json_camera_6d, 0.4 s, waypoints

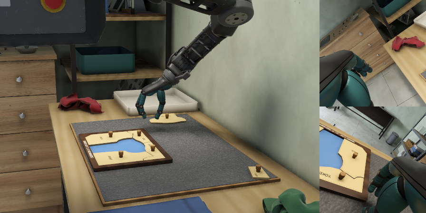R -32 30 1498, -9 97 22, -99 -7 -8, 29, tips 15 25 125, 21 68 125, 4 69 125, -13 70 122. L -425 -203 1359, -1 97 25, 29 24 -93, 96, tips 15 12 123, 21 -106 124, 4 -106 125, -13 -107 122. Base. Camera 478, 1 -97 -25
{"right": {"position": [-0.032, 0.030, 1.498], "rotation": [0.067, 0.223, -0.973, -0.994, -0.070, -0.085], "gripper": 0.029, "thumb": [0.015, 0.025, 0.125], "index": [0.021, 0.068, 0.125], "middle": [0.004, 0.069, 0.125], "ring": [-0.013, 0.070, 0.122]}, "left": {"position": [-0.425, -0.203, 1.359], "rotation": [0.956, -0.068, 0.286, 0.293, 0.241, -0.925], "gripper": 0.096, "thumb": [0.015, 0.012, 0.123], "index": [0.021, -0.106, 0.124], "middle": [0.004, -0.106, 0.125], "ring": [-0.013, -0.107, 0.122]}, "base": [0.000, 0.000, 0.000]}

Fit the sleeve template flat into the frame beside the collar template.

{"right": {"position": [0.023, 0.000, 1.632], "rotation": [-0.412, 0.215, -0.885, -0.911, -0.111, 0.397], "gripper": 0.029, "thumb": [0.015, 0.025, 0.125], "index": [0.021, 0.069, 0.125], "middle": [0.003, 0.069, 0.124], "ring": [-0.013, 0.070, 0.122]}, "left": {"position": [-0.425, -0.203, 1.359], "rotation": [0.956, -0.068, 0.285, 0.293, 0.241, -0.925], "gripper": 0.096, "thumb": [0.015, 0.012, 0.123], "index": [0.021, -0.106, 0.124], "middle": [0.004, -0.106, 0.125], "ring": [-0.013, -0.107, 0.122]}, "base": [0.000, 0.000, 0.000]}
